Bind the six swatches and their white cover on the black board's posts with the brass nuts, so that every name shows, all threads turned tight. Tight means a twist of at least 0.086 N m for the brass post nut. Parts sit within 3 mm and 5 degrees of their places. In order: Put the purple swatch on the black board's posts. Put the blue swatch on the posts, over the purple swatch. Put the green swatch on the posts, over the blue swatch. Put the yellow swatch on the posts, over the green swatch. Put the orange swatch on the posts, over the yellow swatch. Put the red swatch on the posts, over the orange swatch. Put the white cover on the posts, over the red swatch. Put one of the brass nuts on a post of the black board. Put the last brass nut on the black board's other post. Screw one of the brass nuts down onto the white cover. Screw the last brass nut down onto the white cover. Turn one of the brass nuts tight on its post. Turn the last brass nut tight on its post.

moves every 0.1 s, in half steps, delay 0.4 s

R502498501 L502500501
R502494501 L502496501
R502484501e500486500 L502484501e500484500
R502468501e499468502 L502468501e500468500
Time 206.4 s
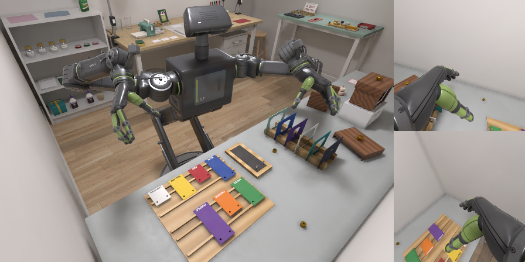C540 R468605381566567465450504413096t515488623i521606624m504606625r487607622l472604602e389605455 L599604407478567429408509537096t515512623i521394624m504394625r487393622l472396602e633615496

R502454501e500456500 L502456501e500458500
R502446501e502454496 L502448501e499452497
R502448501e501456494 L502448501e499454497
R502452501e502456496 L502452501e500454500
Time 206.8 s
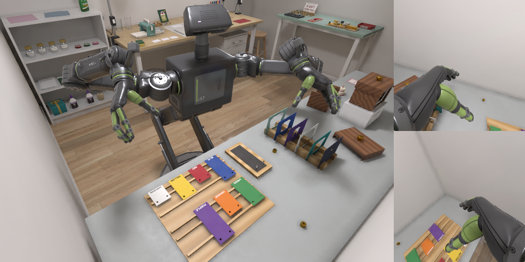C540 R468604381566567465450504413096t515488623i521606624m504606625r487607622l472604602e389604455 L599603407478567429408509537096t515512623i521394624m504394625r487393622l472396602e633613496

R502456501e500458500 L502456501e500458500
R502458501e500460500 L502458501e500460500
R502458501e500460500 L501460503e500462500
R502458501e500460500 L501460503e502460501
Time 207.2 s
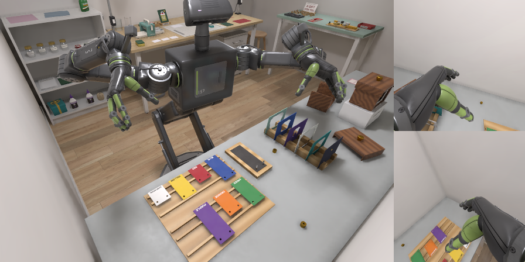C540 R468592381566567465450504413096t515488623i521606624m504606625r487607622l472604602e390595455 L599591407478567429408509537096t515512623i521394624m504394625r487393622l472396602e633604496

R501458503e499458502 L502458501e502460501
R503456504e499456502 L502458501e502458501
R504462502e499456506 L502464501e503460504
R502476501e499466506 L503476504e503472504
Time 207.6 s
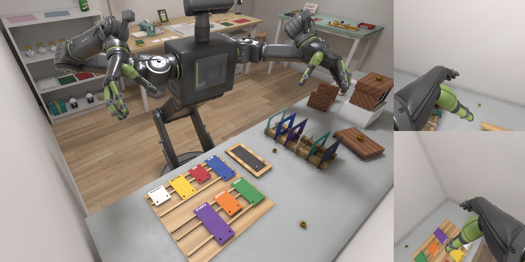C540 R468583381566567465450504413096t515488623i521606624m504606625r487607622l472604602e390586454 L599583407478567429408509537096t515512623i521394624m504394625r487393622l472396602e633595496

Le501486503
L501498503
hold
hold
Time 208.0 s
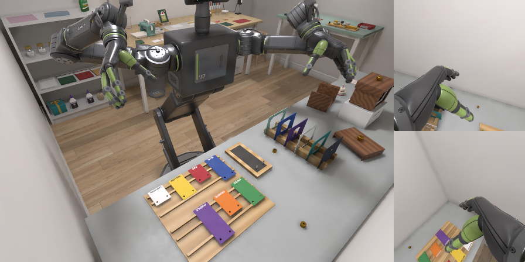C540 R468575381566567465450504413096t515488623i521606624m504606625r487607622l472604602e390577455 L599575407478567429408509537096t515512623i521394624m504394625r487393622l472396602e633586496

hold
hold
Li499500500m500510500r500504501
Li497500500m500534493r500524499l501512505
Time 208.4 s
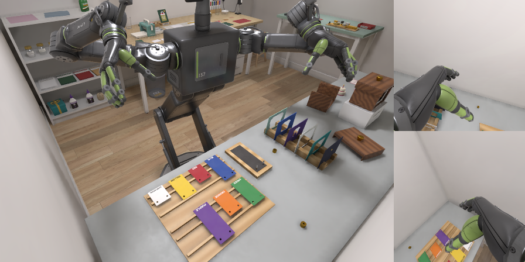C540 R468575381566567465450504413096t515488623i521606624m504606625r487607622l472604602e389575455 L599574407478567429408509537096t515512623i521394624m504394625r487393622l472396602e634584497

Li495500500m501554471r501557481l505543504
Li495500500m502548457r502559455l507562480
Lm502525463r502536452l505548456
Lr501510469l502520458
Lm500502493l500502477
Lm500500495l501500495
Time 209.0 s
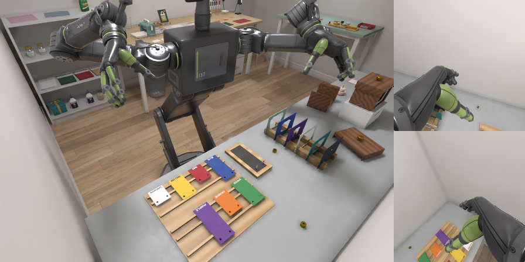C540 R468575381566567465450504413096t515488623i521606624m504606625r487607622l472604602e389575455 L599574407478567429408509537084t515512623i518395624m504431616r487424619l474414609e633584497

Lm500500496r501500498l501500498
Lr501500498l501500498
Lr500500498
Lr500500498l500499499
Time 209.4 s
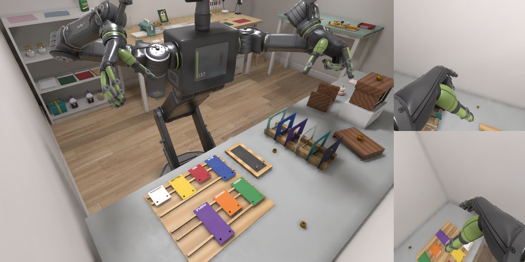C540 R468575381566567465450504413096t515488623i521606624m504606625r487607622l472604602e389575455 L599574407478567429408509537072t515512623i515395624m506456579r489460571l478462563e633584497

Lr500500498
hold
Lr500499499
hold
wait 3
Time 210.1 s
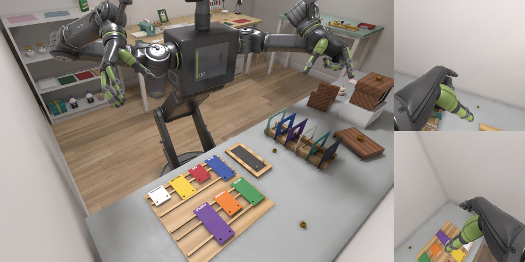C540 R468575381566567465450504413096t515488623i521606624m504606625r487607622l472604602e389575455 L599574407478567429408509537072t515512623i515395624m506456575r490460566l479461560e633584497

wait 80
R504496504 L513494500504500497500t500491502i500515502
R508496506501498498500 L530490499509502496500t500488502i500516502
R514496507501494498500 L556488499518510491500t500487501i500508501
R520494510500492496500 L578488497527518487500t500493500
R523494512500492496500 L589500498533528483500t500494501i500508501m500500499r500500499l500500499
R523496512502492496500 L585518496536536482500t500498500i500503500
R518496509502494496500 L574536491534544481500t500492500i500507500m500500499
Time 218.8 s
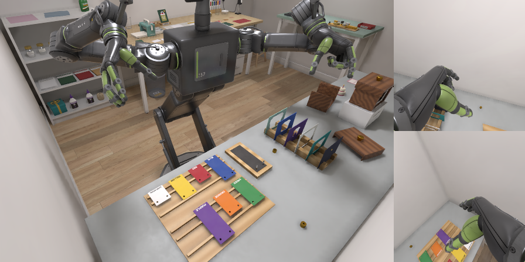C540 R469574381567567466451505413096t515488623i521606624m504606625r487607622l472604602e389575455 L603573407479571433408509539055t515502625i515409626m506456575r490460566l479461560e634583497

R511496505501496498500 L557550484528550480500t500479498i501517499m500500497r500500497l500500498
L542566479522552480500t500501500i500501500m500500501r500500501l501500500
L530574472518552478500t500509499i500492499r500500501l500500501
L517582466514552476500m500500502
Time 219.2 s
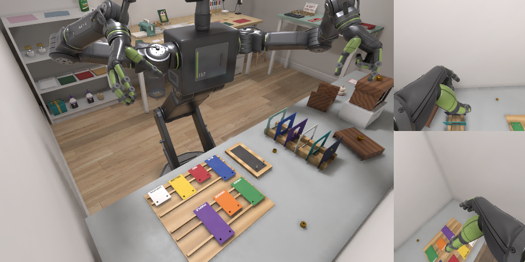C540 R473574384570565471457507410096t515488623i521606624m504606625r487607622l472604602e390576453 L621576407476588458420507560046t515495625i515413626m506456574r490460566l479461559e634581500

L507590459512554472500t500505499
L497594453507552468500i500498500e488530467
L486594448504550466500e486528466
L477590448500546464500
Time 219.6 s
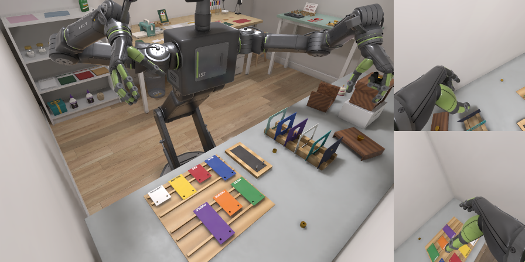C540 R474573384571565472458507410096t515488623i521606624m504606625r487607622l472604602e390576452 L630590402479596482450505586043t515493625i515414626m506456574r490460566l479461559e634585498

L469588446499546462500
L461578444498542459500
L455568443496540455500
L448558444492538453500
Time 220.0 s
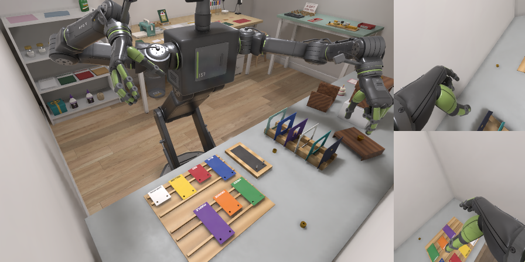C540 R474573384571565472458507410096t515488623i521606624m504606625r487607622l472604602e390576452 L629611391498600493487507599048t515496624i515410625m506456574r490460566l478461560e631591490

L443544449490536453500
L436530450489534452500
L435516451486530453500e471502465
L439504458486526457500
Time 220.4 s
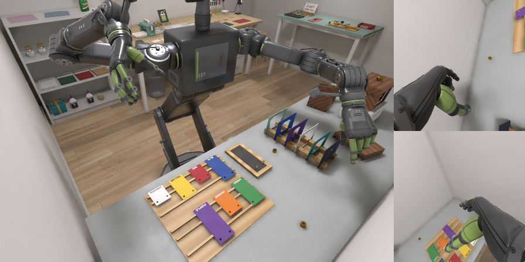C540 R474574384571565472458507410096t515488623i521606624m504606625r487607622l472604602e390576452 L622628378526596488520507598048t515496624i515410625m506456574r490460566l478461560e626598482

L446494466486522461500
L460500477489514472500
L474510489492508485500
L488522496496504494500
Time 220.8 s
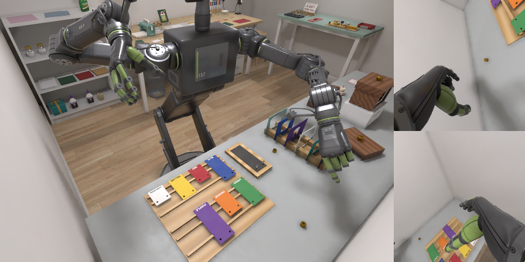C540 R474574384571565472458507410096t515488623i521606624m504606625r487607622l472604602e390576452 L609633367553580471544503590048t515496624i515410625m506456574r490460566l478461560e619601474

L499526502
L503518504500500500500
hold
hold
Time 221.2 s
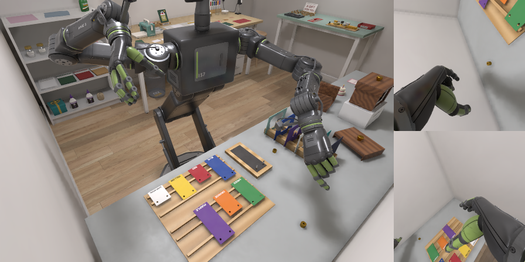C540 R474574384571565472458507410096t515488623i521606624m504606625r487607622l472604602e390576452 L601634361563567460553500585048t515496624i515410625m506456574r490460566l478461560e615602469

hold
hold
hold
R502496505 L503496504
R504494506 L502494505
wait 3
